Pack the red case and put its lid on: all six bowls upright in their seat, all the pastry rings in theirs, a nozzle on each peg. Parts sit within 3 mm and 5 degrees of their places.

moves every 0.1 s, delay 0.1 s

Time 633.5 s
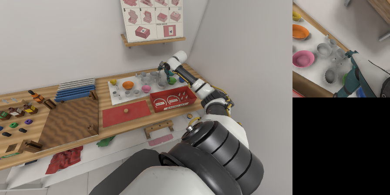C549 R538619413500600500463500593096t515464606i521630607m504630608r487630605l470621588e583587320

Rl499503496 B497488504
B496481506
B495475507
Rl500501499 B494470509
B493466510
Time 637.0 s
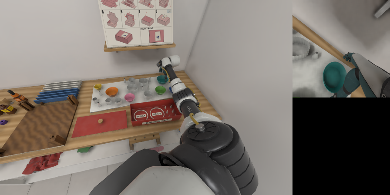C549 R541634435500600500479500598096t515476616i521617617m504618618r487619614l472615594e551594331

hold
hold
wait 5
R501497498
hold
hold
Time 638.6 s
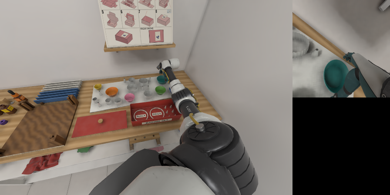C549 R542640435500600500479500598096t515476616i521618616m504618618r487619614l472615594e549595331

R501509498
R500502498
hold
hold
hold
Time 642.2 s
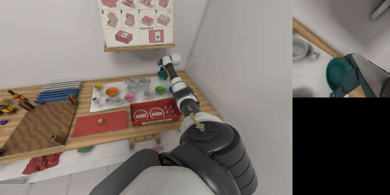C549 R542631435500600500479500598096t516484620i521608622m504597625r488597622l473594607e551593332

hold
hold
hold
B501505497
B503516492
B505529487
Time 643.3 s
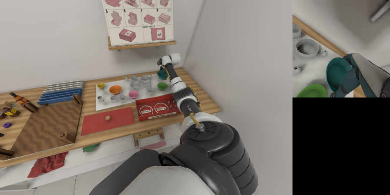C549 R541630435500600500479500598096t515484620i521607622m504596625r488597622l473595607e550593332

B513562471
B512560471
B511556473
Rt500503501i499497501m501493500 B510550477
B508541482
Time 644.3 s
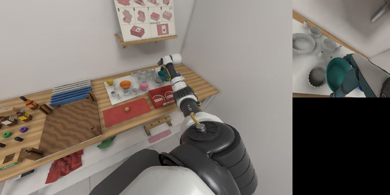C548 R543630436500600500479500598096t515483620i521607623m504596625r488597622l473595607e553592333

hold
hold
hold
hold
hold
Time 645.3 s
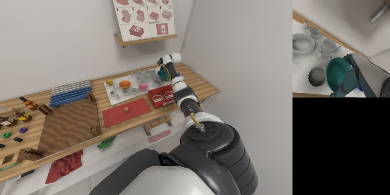C549 R542628434500600500479500598096t515483620i521607623m504596625r488597622l473596607e552593331

R493480465500510500500
R491484456500513500500
R489489449500515501500i501497501m500493500
R487493444500516501500
R486497441500517501500
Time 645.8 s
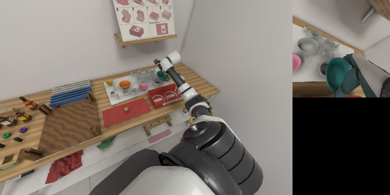C549 R538621417500600501498499600096t515483620i521607623m504595625r488597622l473596607e569598321

R486501442500517501500
R487506447500516501500
R489511453499515500500
R490516460499512500500
R492519468499510500500
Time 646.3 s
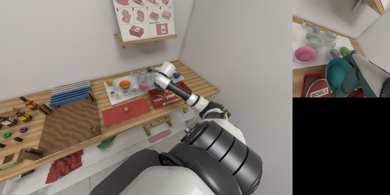C548 R532623391499600502526498597096t515483620i522606623m504595625r488597622l473596607e582599311

R494522477499507500500
R495524484499505500500
R497521490500503500500
R498518494
R499514497
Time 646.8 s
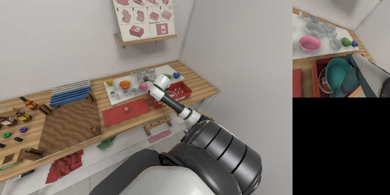C548 R530634380499600502537499593096t515483620i522606623m504595625r488597622l473596606e575613302

R499511498
R498506499
hold
R499498499
hold
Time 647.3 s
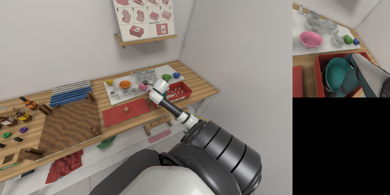C548 R529639379499600502537499593096t515483620i522606623m504595625r488597622l473596606e573616298

hold
hold
Ri499497501
R498499500
hold
R498499500
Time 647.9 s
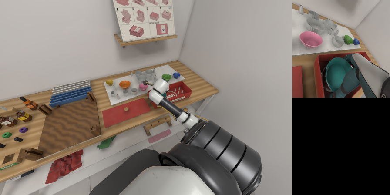C548 R529639379499600502537499593096t515483620i521606623m504595625r488597622l473596606e573616298

hold
hold
R499503500
R499508500
R499513500
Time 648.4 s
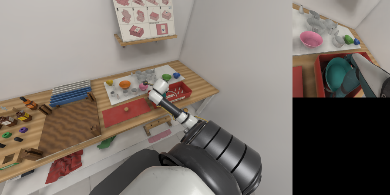C548 R529640379499600502537499593096t515483620i521606623m504595625r488597622l473596606e572617298

R499513500
R500510499
R500505499
hold
R499500500
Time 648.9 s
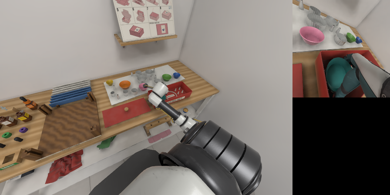C548 R529646380499600502537499593096t515483620i521606623m504595625r488597622l473596606e571619295

hold
hold
hold
R499498499t499502501i500499501m500497500l500501500
Rt500501500i500501500m500501500l500501500
Rt500498499i500502499m500502500r500502500l500502499
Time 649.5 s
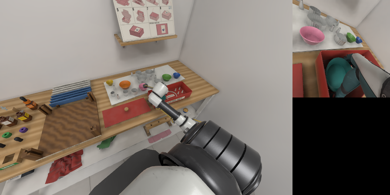C548 R529646380499600502537499593096t515482620i521607623m504596625r488597622l473597606e570620295

R499498500t502496498i500503497m500504500r500505500l500503499
R499497500t501493496i500507495m500512499r500511498l500509495
R499495499t501493496i500507496m500517495r500515496l499516490
R499491499t498496497i500504499m500515494r500513495
R499486499t499502501r500508496
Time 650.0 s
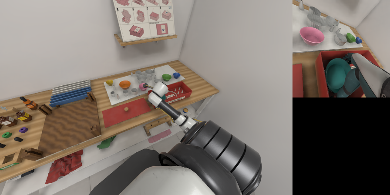C548 R529645380499600502537499593096t517474615i521615618m504610623r488611619l472609599e571619295

R499479499t499504503
R499475499t499504503
R499475500t499501501
R499478500t502500500
R499479499t500500499
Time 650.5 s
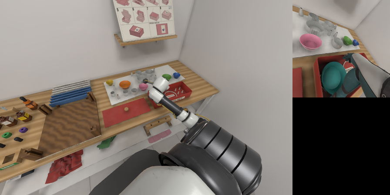C548 R529635380499600502537498593096t515478618i521615619m504616620r488616616l472613596e573615300

R499480499i500501500
R499487499t499500500
hold
R499498499
hold
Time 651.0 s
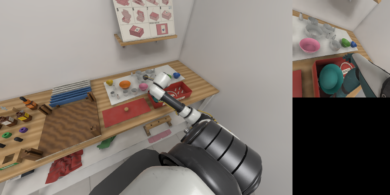C548 R529629380499600502537499593096t515478618i521616619m504616620r488616616l472613596e575611304

hold
Ri500499500
Rt500502501i501497501m501498501r500491503l500499501
Rt500505503i502494503m501495503r500465501l501479510
Rt500508505i502490506m502492505r501430476l505444505
Rt500508504i502490505m502492504r502436456l507430476
Ri501496503m501495503r501464452l505450454
Rl503481463
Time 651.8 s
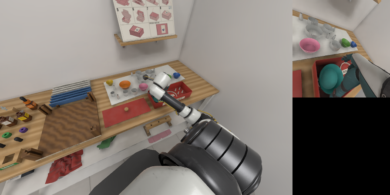C548 R529629380499600502537499593096t515485622i523606624m506609624r489548596l476557600e576611304

Rl500499482
Rr501501497
Rr501500498l500501497
hold
Rl501500499
hold
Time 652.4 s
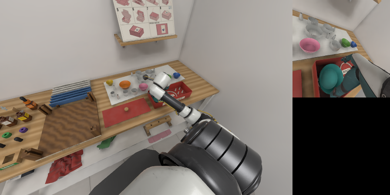C548 R529629380499600502537499593096t515488623i524604625m506607625r490540566l479539560e575611304

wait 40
R498499500
R493498502
R487497505500498500500
R478497510500496500500
R471498514500495500500
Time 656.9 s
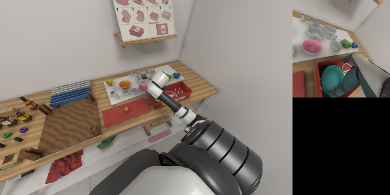C548 R526629381499600502536499593096t515488623i524604625m506607625r491540566l479539560e570615304

R461499518500493500500
R454499521500492499500
R449499523500491499500
R447499525500490500500
R447499525500490500500
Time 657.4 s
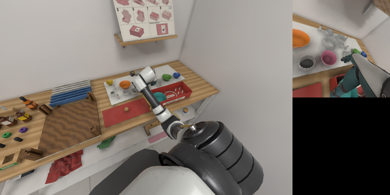C548 R505629391499600500523500597096t515488623i524604625m506607625r491540566l479539560e538622307

R448499524501490500500
R448500524501490500500
R448501524501490500500
R450502524500491500500
R453502522500492500500
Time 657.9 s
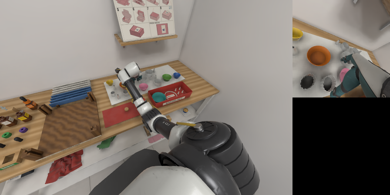C548 R479630404500600500505500600096t515488623i524604625m506607625r491540566l479539560e512614313

R460503519501493500500
R467503515501494501500
R476504511501496501500
R482503509501497501500
R487505506500497500500
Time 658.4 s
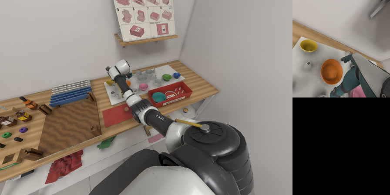C549 R461632413500600500494500600096t515488623i524604625m506607625r491540566l479539560e498601318

R489505505
R494504502
hold
hold
hold
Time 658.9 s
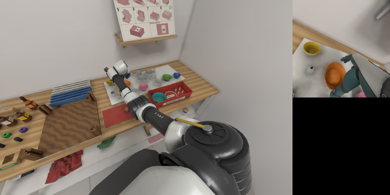C549 R457634415500600499492501600096t515488623i524604625m506607625r491540566l479539560e495597319

hold
hold
hold
R501498498
hold
hold
R500498498
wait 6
R501499498
R502501498501499500500
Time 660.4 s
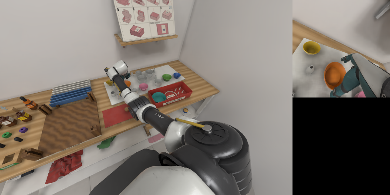C549 R458634415500600500492500600096t515488623i524604625m506607625r491540566l479539560e496597319

R502503498
R501505499
R500508499
R500511499
R500510498
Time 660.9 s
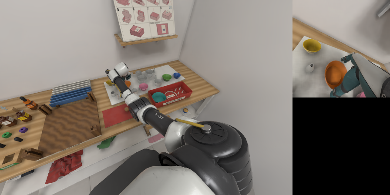C549 R458638415500600500491500600096t515488623i524604625m506607625r491540566l479539560e496599319

R499506498
hold
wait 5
Rt500502501i500499501m500499500
Rt500510502i500495501m500495500
hold
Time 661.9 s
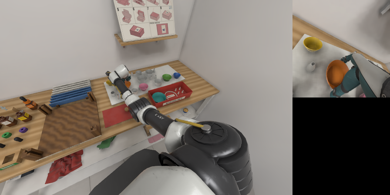C549 R458641414500600500491500600096t515488623i524604625m506606625r491540566l479539560e496599318

Rt500503501i500498500m500495500
Rt500502501m500499500
Rt500508501i500496501m500498500r500500499l500500499
Rt501512502i500495501m500498500r500500497l500500497
R501494499
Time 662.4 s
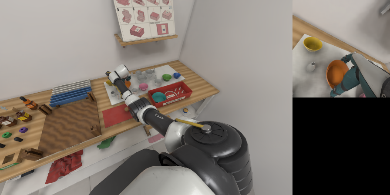C549 R458641414500600500491500600096t515491624i524602625m506602625r491540566l479539560e496599318

R501488498t500509502i499494502m500496501r500500497l501500497
R504478497500501500500r500500497l501501497
R508471494
R518466490500503500500r499500497l500500498
R529466484500505500500l500500498
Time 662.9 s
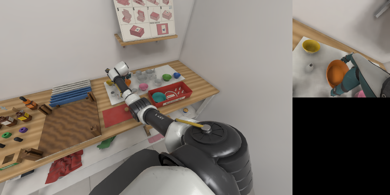C549 R460634414500600500492500600095t515492624i524603625m506602626r491540561l479540555e497600318

R539470479500506500500
R546477474500507500500m501497500r500501498l500501499
R551483472500508500500
R552489472499508500500
R553493472499508500500
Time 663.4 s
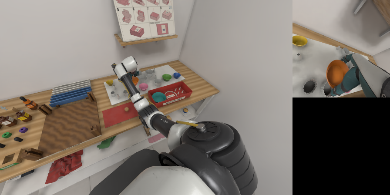C549 R479622404499600501503499600095t515492624i524603625m506602625r490541558l478541553e510611315

R553496472499509500500m500497500r500502499l500501499
R553498472499509499500
R553498471499509499500
R551499472500508500500
R548500474500507500500
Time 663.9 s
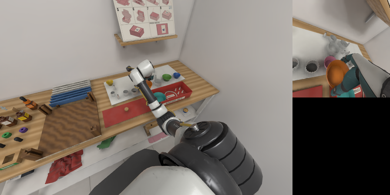C548 R505620391500600500517500598095t515492624i524603625m506602625r490542557l478542552e535619311

R542504478499506500500
R535507481499506500500
R526511485499505500500
R518513488
R512514492500502500500
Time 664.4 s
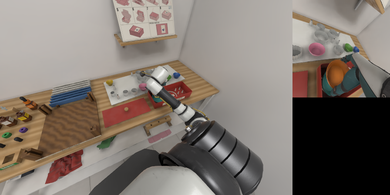C548 R525624380499600500528500596095t515492624i524603625m506602625r490542557l478542552e571612307

R507514495
R503513497
R501511499
R500507499
hold
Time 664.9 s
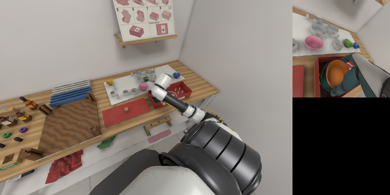C548 R529631378499600500530500596095t515492624i524603625m506602625r490542557l478542552e580608303

hold
hold
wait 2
R498498500
R497498501
hold
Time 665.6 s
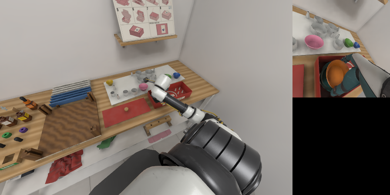C548 R529632378499600500530500596095t515492624i524603625m506602625r490542557l478542552e580609303

hold
R499499499
hold
R499500499
R498504499
R498509498
R498513498
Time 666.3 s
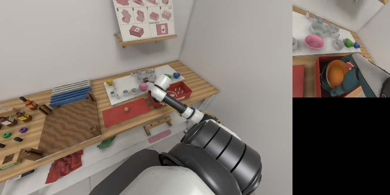C548 R529633378499600500530500596095t515492624i524603625m506602625r490542557l478542552e578610302

R499514499t501509502m499497501
R499511500
R499506500
hold
hold
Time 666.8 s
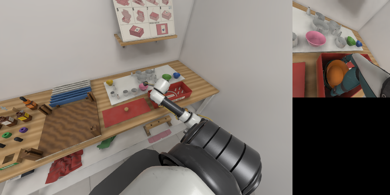C548 R529639378499600500530500596095t515492624i524603625m505602626r490542557l478542552e576614299

Ri500495501
Rt500504501i500497501m500499500
Rt500499500i500501500m500501500
Rt500498500i500502500m500503500
Rt500497499i500503499
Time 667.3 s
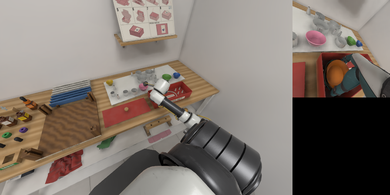C548 R529639378499600500530500596096t515491624i524604625m505603626r490542557l478542552e576615299

Rt500496499r500499501l500499501
Rr500499502l500498504
Rm501501500r500498506l500499503
Ri500501500r500499506l500500503
R499495499l500500503
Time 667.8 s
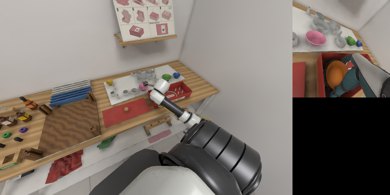C548 R529639378499600500530500596096t515487623i524605624m505605626r490541560l478540555e576615299

R499489499l500500502
R499483499r500500502
R499480499l501500501
R499478500r500500502l501499502
R499478499
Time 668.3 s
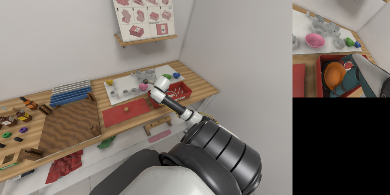C548 R529634378499600500530500596096t515487623i524606624m506606626r490540565l478540558e578611301

R498483499
hold
hold
hold
B500499500
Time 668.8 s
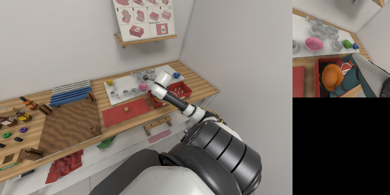C548 R529628378499600500530500596096t515487623i524606624m506606626r490540566l479539559e580607305

B499495500
B497488500
R501499500 B496479499
B494471499
B493465499
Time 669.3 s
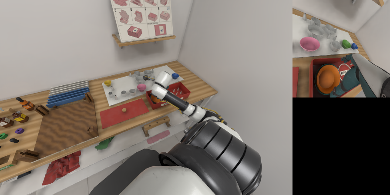C548 R530628379500600500530500596096t515487623i524606624m506606626r490540566l479539559e580607305

B492462499
B491460499
B491460499
R497497498 B492461499
B493465499
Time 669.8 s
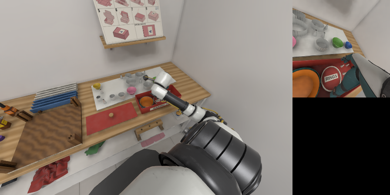C548 R529628378499600500530500596096t515487623i524606624m506606626r490540566l479539559e578607304

B494470499
B495477499
B497485499
B499493500
hold
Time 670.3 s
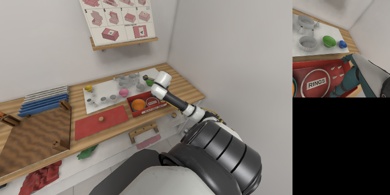C549 R528628378499600500529500596096t515487623i524606624m506606626r490540566l479539559e578607304

hold
hold
hold
hold
hold
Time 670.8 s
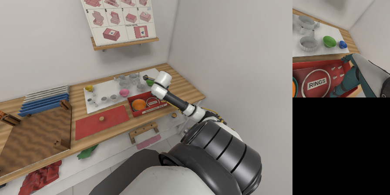C548 R529628378499600500530500596096t515487623i524606624m506606626r490540566l479539559e580607305

hold
hold
R497496504
R495494511
R492494519
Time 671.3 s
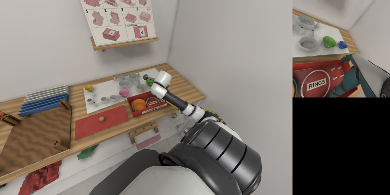C548 R528627380499600500529500596096t515487623i524606624m506606626r490540566l479539559e579607305

R490496526500499500500
R487497535
R485497543500498499500
R483498548
R482499550501498500500
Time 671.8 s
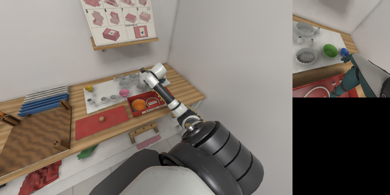C548 R523626396500600499528501596096t515487623i524606624m506606626r490540566l479539559e559614312

R483501548
R485503544
R488505537501499499500
R490507529
R493508521
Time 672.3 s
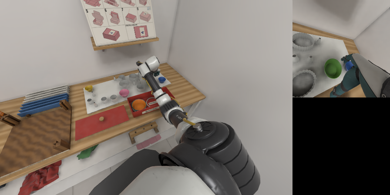C549 R515628418500600499525501597096t515487623i524606624m506606626r490540566l479539559e536608323

R496510514
R498511508
R498511504
R499506501501500500500
hold
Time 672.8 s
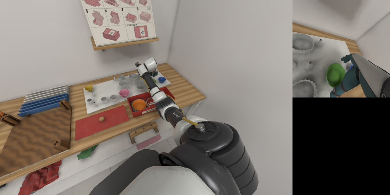C549 R513634424500600499525500597096t515487623i524606624m506606626r490540566l479539559e529605325

hold
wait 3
R501498498
hold
R501497498
hold
